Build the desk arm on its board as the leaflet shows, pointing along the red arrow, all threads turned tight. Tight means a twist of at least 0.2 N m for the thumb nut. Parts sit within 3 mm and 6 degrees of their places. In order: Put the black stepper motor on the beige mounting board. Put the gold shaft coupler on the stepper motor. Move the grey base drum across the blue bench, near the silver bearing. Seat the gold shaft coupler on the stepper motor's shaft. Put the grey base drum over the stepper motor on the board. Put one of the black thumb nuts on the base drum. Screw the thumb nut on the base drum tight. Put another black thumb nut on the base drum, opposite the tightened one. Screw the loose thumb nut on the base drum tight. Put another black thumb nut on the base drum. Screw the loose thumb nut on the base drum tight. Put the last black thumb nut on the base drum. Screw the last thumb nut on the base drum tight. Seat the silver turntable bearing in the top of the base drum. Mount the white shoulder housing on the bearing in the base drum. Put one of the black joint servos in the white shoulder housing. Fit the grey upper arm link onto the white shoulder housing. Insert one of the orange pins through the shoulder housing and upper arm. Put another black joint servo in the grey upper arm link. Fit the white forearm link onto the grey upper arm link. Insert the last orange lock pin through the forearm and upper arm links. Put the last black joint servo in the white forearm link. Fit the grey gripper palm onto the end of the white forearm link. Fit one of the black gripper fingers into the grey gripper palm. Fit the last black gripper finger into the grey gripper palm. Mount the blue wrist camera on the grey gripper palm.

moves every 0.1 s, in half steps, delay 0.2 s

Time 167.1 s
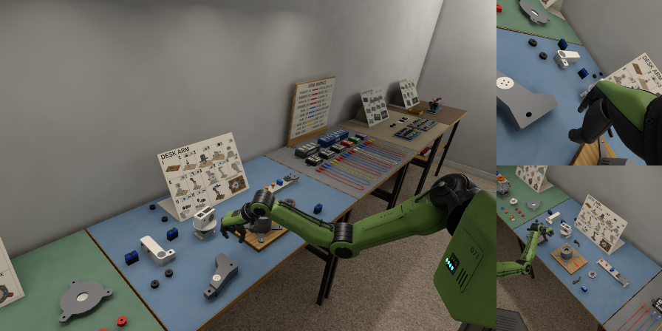C528 R493685462508598516407502537024t515519625i515574625m506543574r490540566e580658434

R485508459502482502500
R493504483
hold
R500500500500500500500
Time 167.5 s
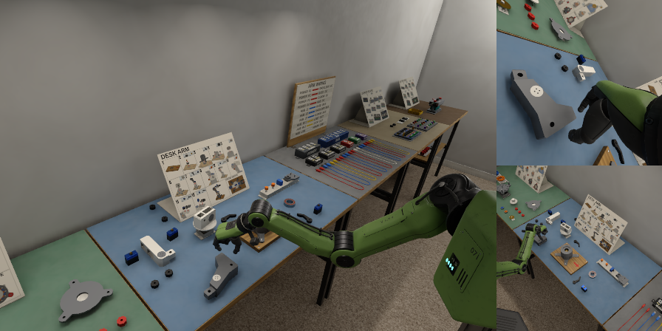C528 R488688450504598521402500518025t515519625i515575625m506543574r490540566e579660426

hold
hold
B508500505
B522500512
B538501522
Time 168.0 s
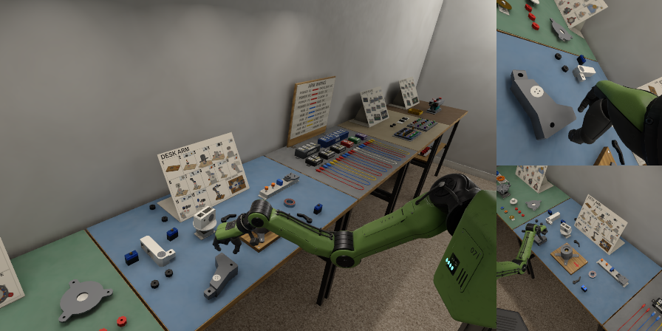C528 R488688450504598521402500517025t515519625i515575625m506543574r490540566e579660426

R488506499 B550502532
B558502536
B561502535
B559502534
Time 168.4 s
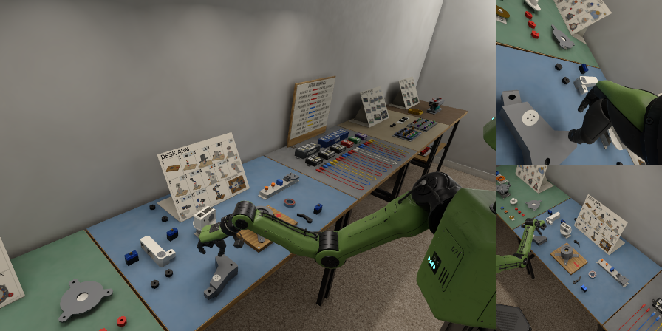C528 R475687445502598521401500514025t515519625i515575625m506543574r490540566e563660424

B552502532
R502500498 B541502524
B527501515
R508496501
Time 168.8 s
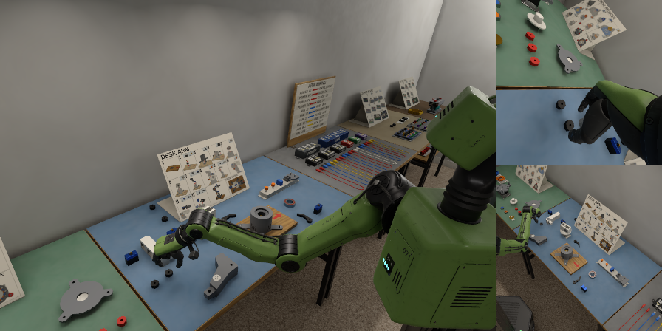C528 R442688430501598521400500504025t515519625i515575625m506543574r490540566e533660419

hold
hold
hold
hold
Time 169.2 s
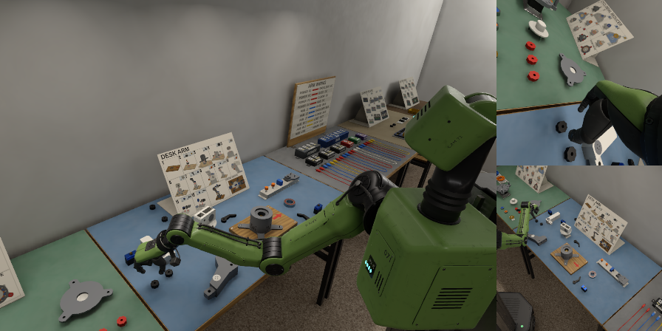C528 R430688424500598521400500500025t515519625i515575625m506543574r490540566e524660416

hold
hold
R502502500
R500522498
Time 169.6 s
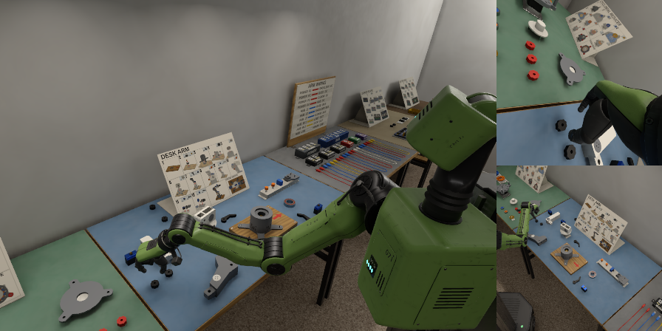C528 R430688424500598521400500500025t515519625i515575625m506543574r490540566e525660416

R498546496500498500500
R500558496
R500556498500498500500
R502546500500498500500
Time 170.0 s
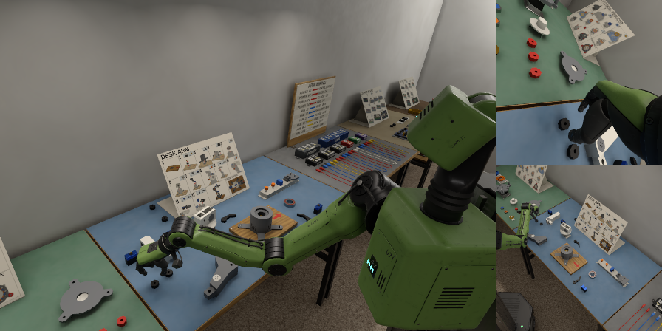C528 R431692424500598521400500500025t515519625i515575625m506543574r490540566e526661416

R502532500
R500516498
R500506498
hold
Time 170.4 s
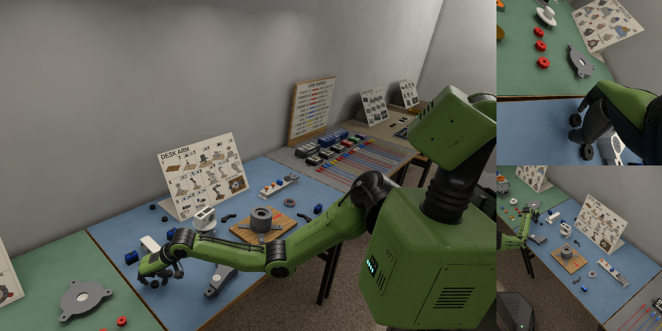C528 R431702424500598521400500499025t515519625i515575625m506543574r490540566e528663416

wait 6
R498500500
hold
hold
hold
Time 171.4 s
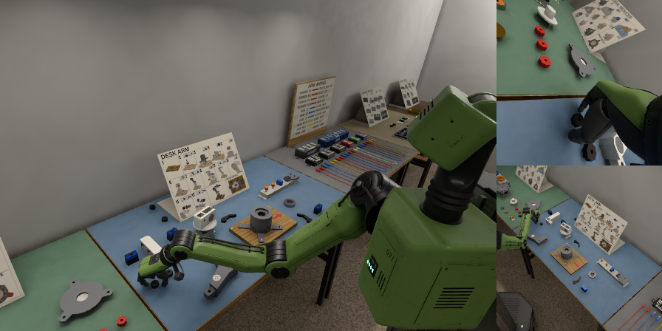C528 R431702424500598520400500499025t515519625i515575625m506543574r490540566e528663415

R498502500t500506500i500495500
R498502502
Ri500495500
Rt500506500i500494500
Rt500505500i500494500
Rt500505500i500494500
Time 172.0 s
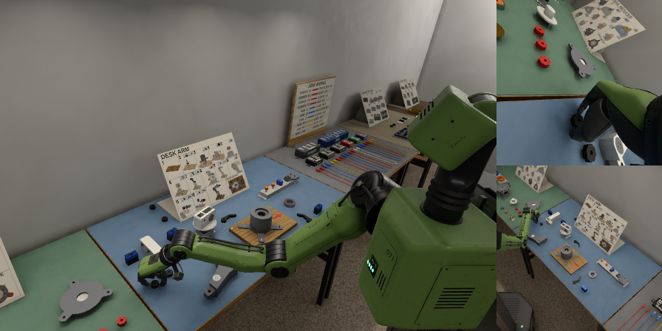C528 R430702424500598521400500499019t515523625i515571626m506543574r490540566e527663416

R500502500t500506500i500493500
Ri501493500
Rt501501499i501497499
Rt501505498i501493498r500501500
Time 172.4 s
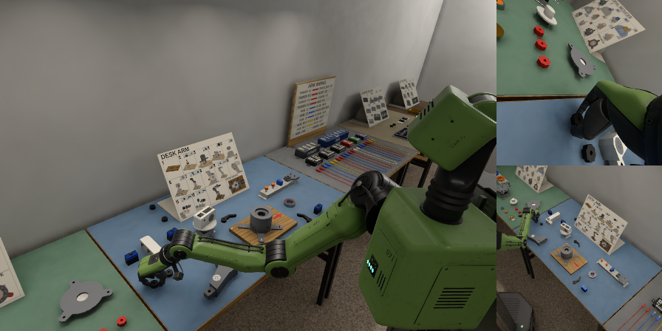C528 R430702424500598521400500499012t514528625i515566626m506543574r490540566e527663416

R502500500t501510497i501489497m500500497r500501498
Rt501513496i502488496r500500497
R500500500m500500497r500500497
Rt501513497i502488497m500500497r500500497
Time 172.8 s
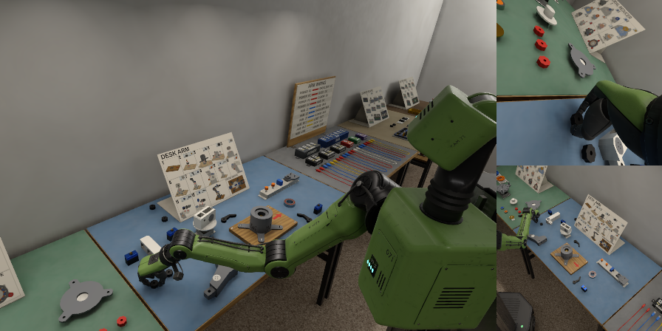C528 R430702424500598521400500499010t515529624i515564626m506544573r490540565e527663416

Rt501509498i501492498m500500497r500500497
Rt501506499i500494499m500500497r500500497
Rm500500497
R500498500r500501499
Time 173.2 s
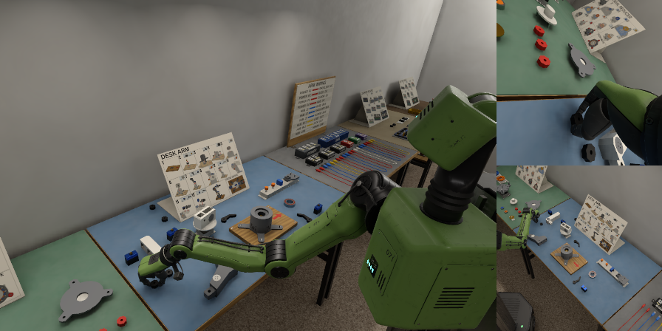C528 R430702424500598521400500499010t515529624i516563626m506544569r490540561e527663416

R500486500
R500470500
R500456500
R498448500500502500500
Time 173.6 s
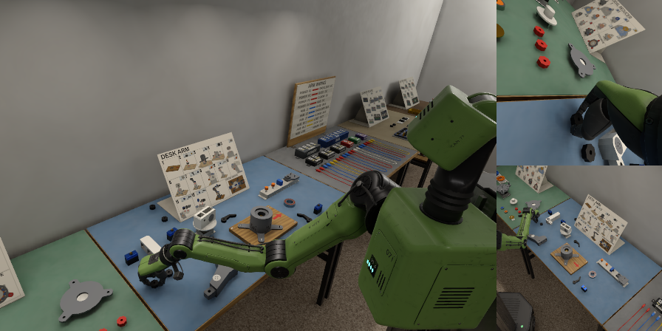C528 R430701424500598521400500499010t515528624i515564626m507544566r490541559e527663416

R500446500
R500452500
R500470500
R500488500
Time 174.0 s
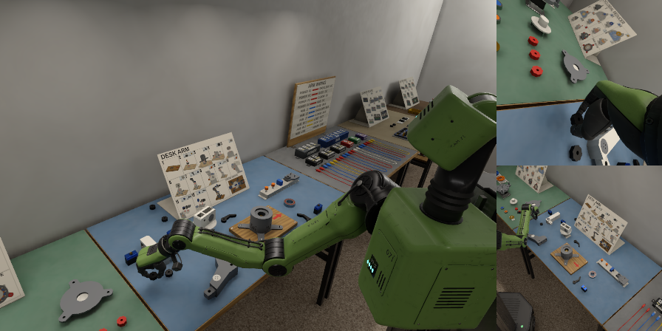C528 R430693424500598521400500500010t515528624i515564626m507544566r490541559e525661416

hold
hold
B500500495
B500500482
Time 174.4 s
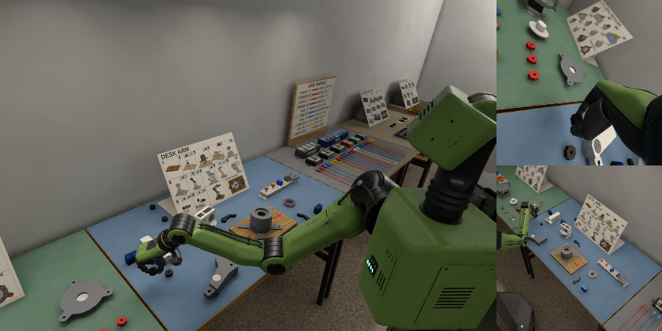C528 R430688424500598521400500500010t515528624i515564626m507544566r490541559e525660416

R502500502500500500500 B500500463
B500500446
R502500504 B500500438
B500500438
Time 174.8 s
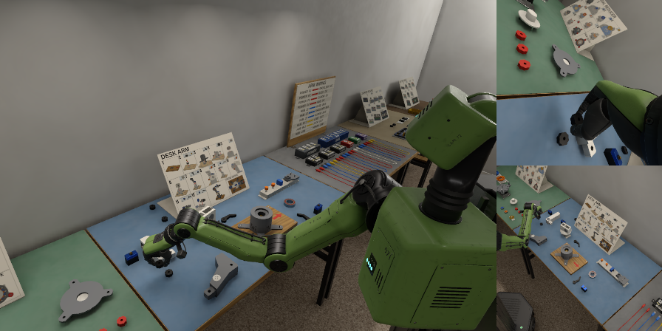C528 R434688431501598521400500505010t515529624i515564626m507544566r490541559e527660420

B500500447
R500498498 B501500462
R500498498 B501500482
R498500498
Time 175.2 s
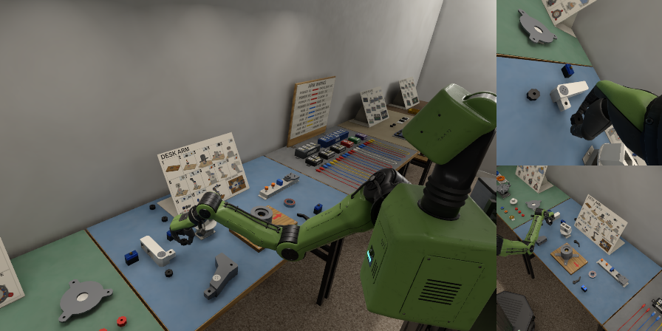C528 R450688461505598521403500523010t515529624i515564626m507544566r490541559e539660431

R496500498
hold
hold
hold
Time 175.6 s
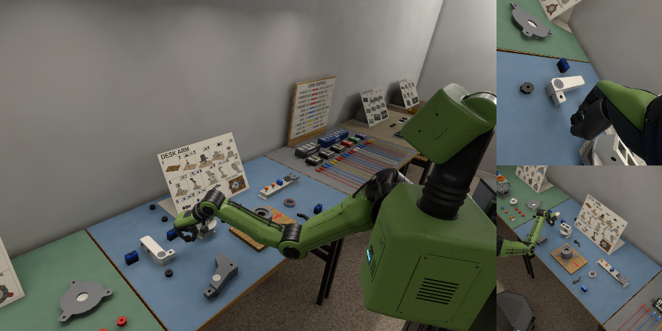C528 R451688463505598520403500525010t515529624i515564626m507544566r490541559e541660433

R528488502498510504500
R556476506495520510500
R581470512495528512500
R593472518493532510500t500508498i501493498
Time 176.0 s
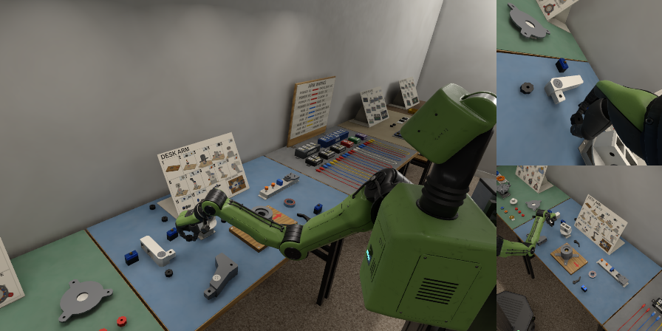C528 R454686463504598519404499529010t515529624i515564626m507544566r490541559e542661433

R594482530494536502500t500509498i501491498r500501499
R587492542496536496500t501510498i502490497m500501498r500501498
R578502555499536492500t502511497i502489497
R570508563501536490500t502512497i502488496m500501498r500501498
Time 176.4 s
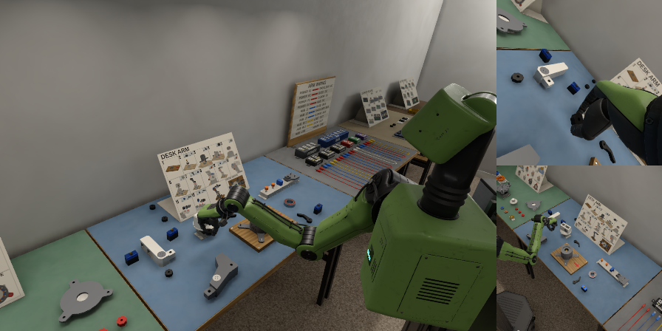C528 R472682468503599515413495550010t514529624i515564626m507544566r490542559e556667439

R560510568501536492500t501511497i501490497m500500498
R553512570501536492500t501507498i501493498m500500499
R549514572500536494500t501506499i501495499m500500501r500500501
R547516573502536496500m500500502r500499502
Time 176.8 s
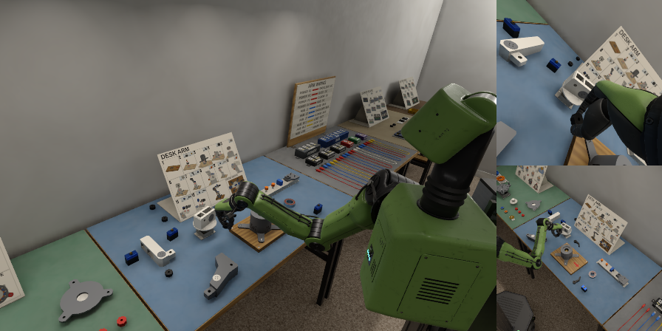C528 R486683480512599512428500570010t515529624i515563626m507545564r490543557e565665448

R545520571504532496500m500499502
R542522565504528496500i500494498m500499502
R529528542
R515532519502504500500
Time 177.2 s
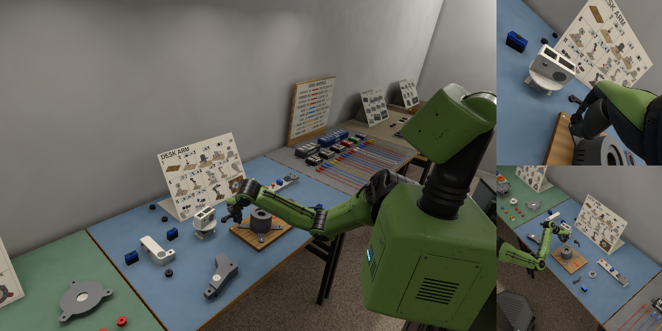C528 R495686493517598510445501584011t515529625i516564626m507544565r490542558e570662456

R506524504
hold
R500500500
hold
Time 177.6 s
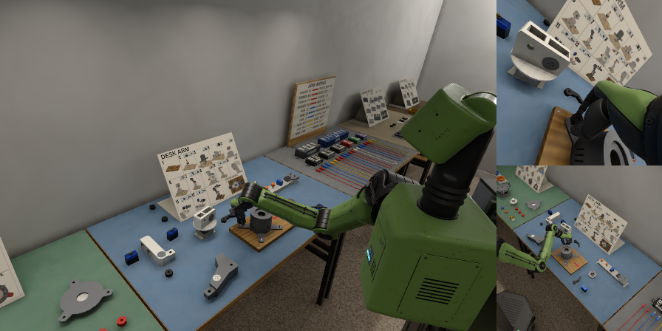C528 R499692498518598510451500587010t515529625i515564625m507544566r490542558e574661458

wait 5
R502502500
R504502500500502500500
hold
R500502500
R500504500
R500506500500498500500
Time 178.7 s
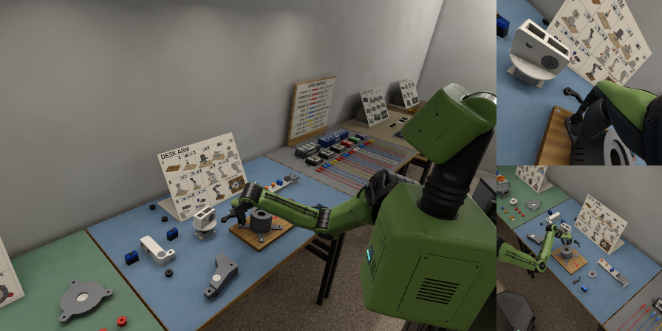C528 R499693498518598510451500587010t515529625i515564625m507544566r490542558e574661458

R500508500
R500508500500498500500
R500508500500498500500
R500508498
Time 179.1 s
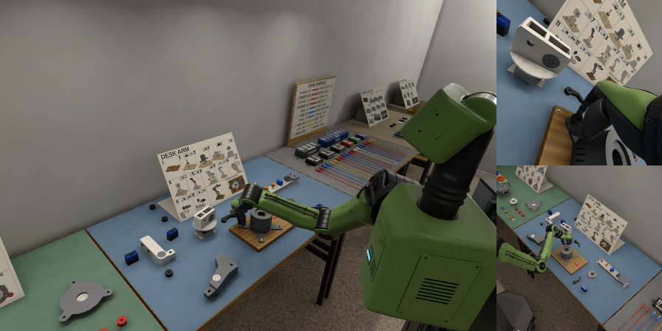C528 R499694499518598510451500587010t515529625i515564625m507544566r490542558e574662458

R500506498
R500504498500498500500
Rt500506498i501492498r500500501
Rt500505499
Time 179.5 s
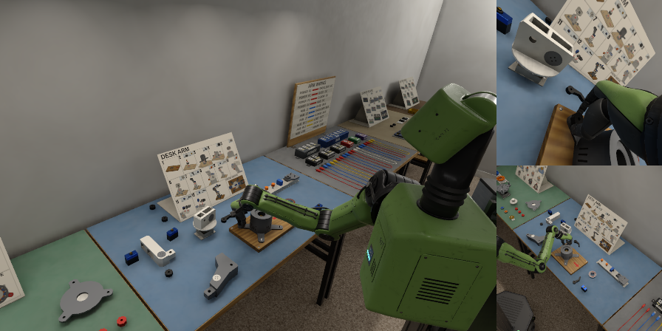C528 R499695499518598510450500586010t515529625i515565626m507544566r490542558e575662457

Rt500506498i502491498
Rt500507499i502490498m500501499r500500499
Rt501509498i502489497m500501498r500500498
Ri501487497
Rt501510497i502486496m500500498r500501498
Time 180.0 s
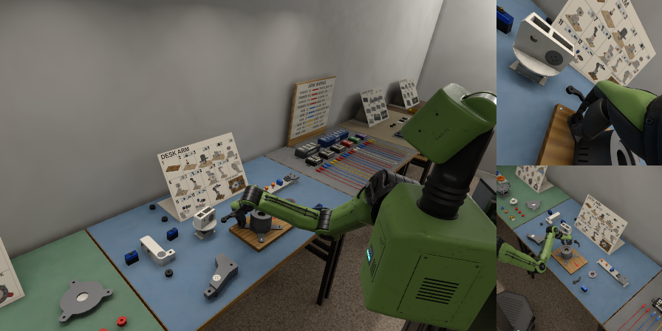C528 R499696499518598511449500586010t515530624i515565626m507544566r490542559e575662457

Rt501511497
Ri502489497m500500501r500500501
Rt500500499i500500499m500500503r500499502
Rt500495500i500505500r500499503
Rt496496500i504504500m500500503r500499503
Rt490499500i509501500m500500503
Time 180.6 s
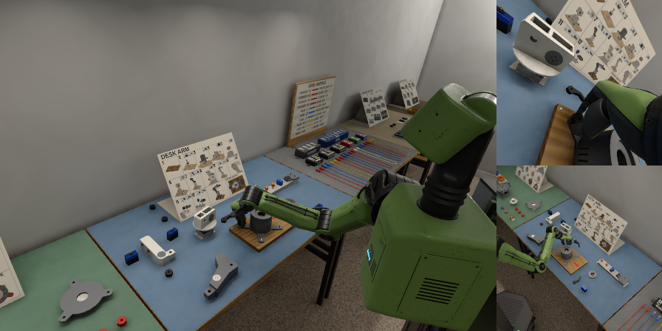C528 R499696499518598511449500586010t515530624i515565626m507544565r490542558e575662457

Rt485504500i513496500r500500502
Rt486507500i512493500m500500502r500500502
Rt494508500i506492500
Rt504511500i499490499m500500501
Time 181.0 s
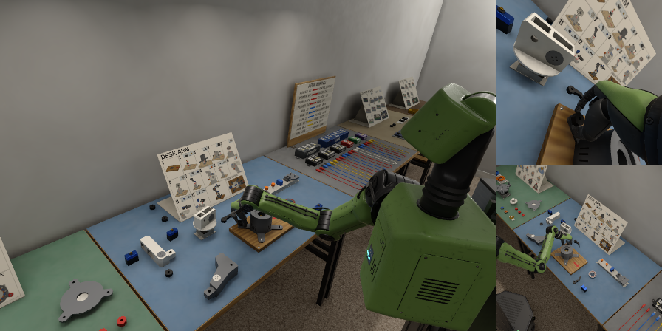C528 R499696498518598511449500586014t506527624i524568626m507544569r490541561e575662457

Rt510513499i494487497m500500501r500500501
Rt512508500i494490497
Rm500500501
Rt511507499i495491497
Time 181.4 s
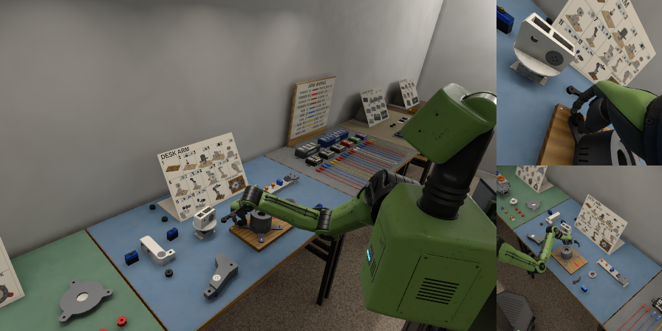C528 R499696498518598511449500586001t501536625i529560626m507544570r490541562e575662457

R500500500t511508498i494491496r500500501
Rt511508497i493491496
Rt512509497i493490496
Rt512510497i494489496
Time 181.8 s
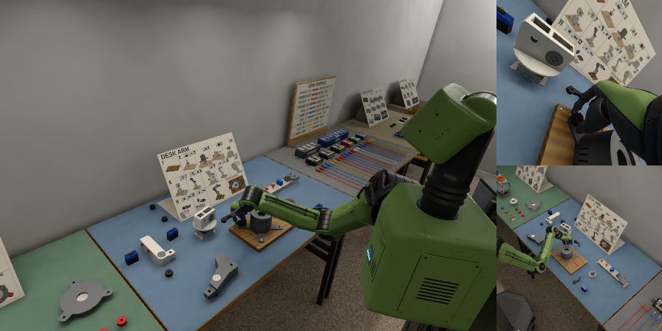C528 R499696498518598511449500586003t504534625i526561626m507544571r490541563e575662457

Rt511511496i495488496
Rt511513496m500500501
Rt505499500i497500500
Rt503497500i498502500
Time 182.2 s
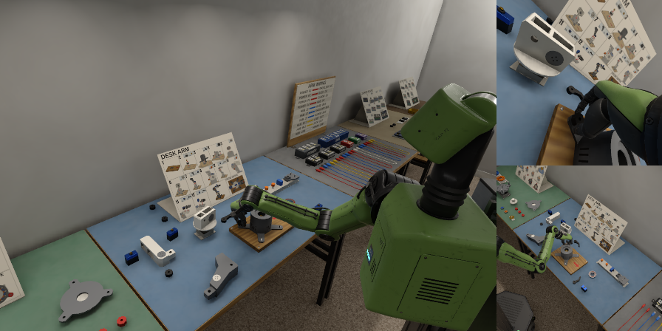C528 R499696498518598511449500586008t509531625i519564626m507544571r490541564e575662457

Rt502495500i499504500
Rt499497500i502503499
Rt493499500i507501500
Rt487503500i512497500
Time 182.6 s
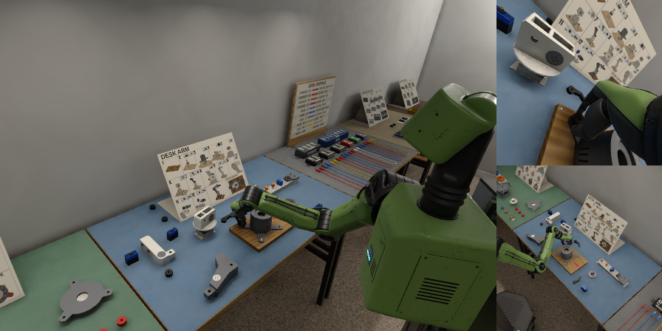C528 R499696498518598511449500586013t514528625i515567626m507544572r490541564e575662457

Rt485507500i513493500
Rt491508500i509492500
Rt500510500i502491499
Rt508512499i495489497
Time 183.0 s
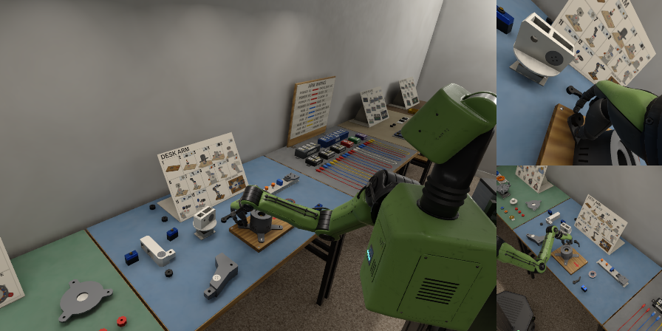C528 R499696498518598511449500586012t502528625i527566626m507544572r490541564e575662457

Rt510513498i493487496
Rt510507499i494491497
Rt511507499
Ri494491497
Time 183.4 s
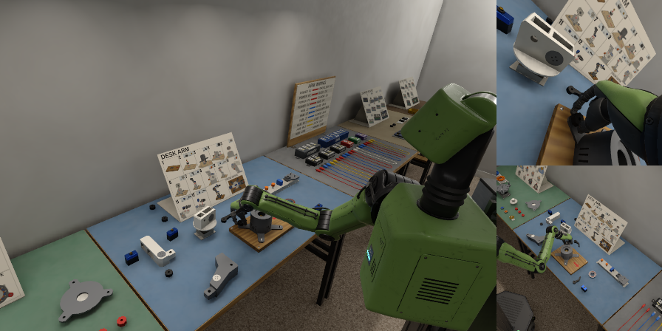C528 R499696498518598511449500586001t502536625i528559626m507544572r490541564e575662457

Rt511508498i494491496
Rt512509497i494490496
Rt512510497i494490496
Rt512511496i494489496
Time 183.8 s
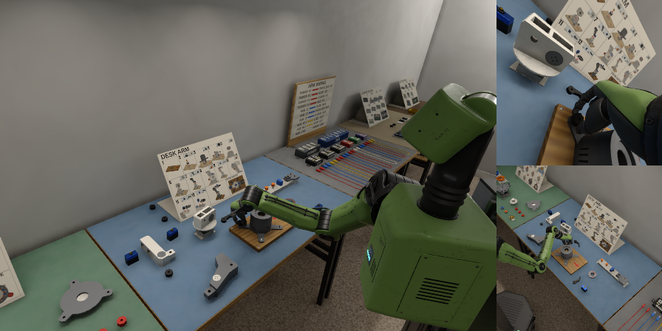C528 R499696498518598511449500586005t504533625i525562626m507544572r490541564e575662457

Rt511512496
Rt510513496
Rt504499500i498501500
Rt503496500i499504500
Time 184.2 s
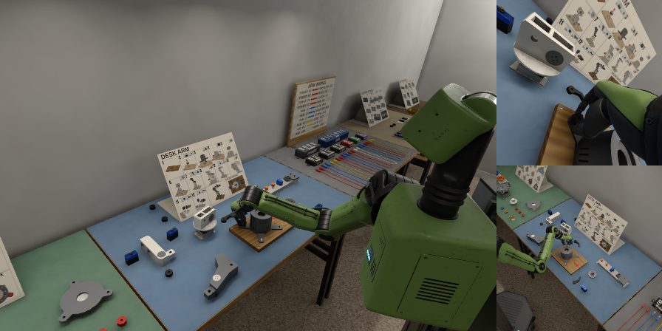C528 R499696498518598511449500586009t510531625i518565626m507544572r490541564e575662457

Rt502495500
Rt496497500i504502500
Rt489501500i510498500
Rt486506500i514495500
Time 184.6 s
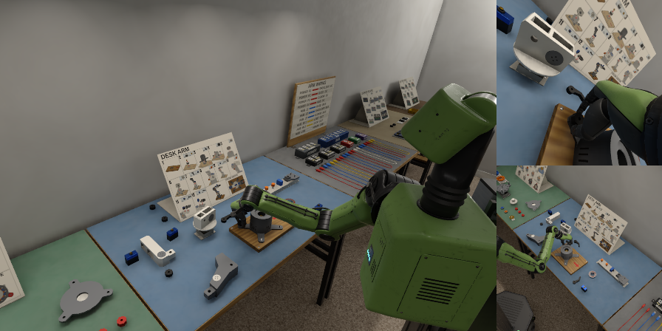C528 R499696498518598511449500586014t514527625i515568626m507544572r490541564e575662457

Rt488508500i512493500
Rt496509500i505492499
Rt504511499i497489498
Rt510513498i493487496
